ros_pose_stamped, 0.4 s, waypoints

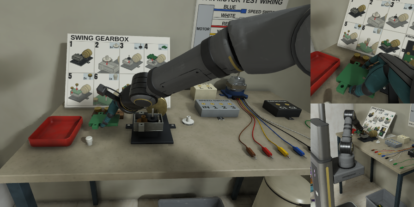R 456 430 895, 4 59 -81, 100 -2 3, 33, tips 13 9 105, 12 72 105, 5 37 53. Base. Camera -33 319 1179, 90 -8 -42, -7 -100 4
pose: {position: {x: 0.4559, y: 0.4299, z: 0.8953}, orientation: {x: -0.677, y: -0.668, z: -0.231, w: 0.206}}
gripper: {position: 0.0332}
thumb: {thumb_x: 0.0128, thumb_y: 0.0088, thumb_z: 0.1047}
index: {index_x: 0.0123, index_y: 0.0717, index_z: 0.1053}
middle: {middle_x: 0.0054, middle_y: 0.0374, middle_z: 0.0527}
base: {forward: 0.0000, left: 0.0000, turn_left: 0.000}

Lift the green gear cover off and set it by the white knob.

pose: {position: {x: 0.4588, y: 0.4455, z: 0.8816}, orientation: {x: -0.676, y: -0.667, z: -0.235, w: 0.205}}
gripper: {position: 0.0177}
thumb: {thumb_x: 0.0137, thumb_y: 0.0251, thumb_z: 0.1027}
index: {index_x: 0.0136, index_y: 0.0552, index_z: 0.1037}
middle: {middle_x: 0.0054, middle_y: 0.0375, middle_z: 0.0526}
base: {forward: 0.0002, left: 0.0003, turn_left: 0.001}
